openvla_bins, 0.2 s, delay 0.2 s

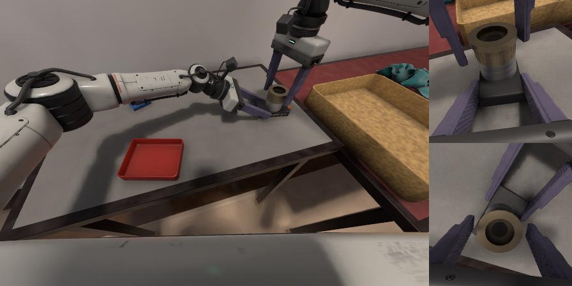R 208 -164 474, 0 59 81, -46 -72 52, 84. L 177 -127 518, 88 21 42, 9 80 -59, 66. Camera 363, 0 -59 -81

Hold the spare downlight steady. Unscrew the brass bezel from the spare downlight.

128 128 128 128 128 128 92 128 128 128 128 128 128 104
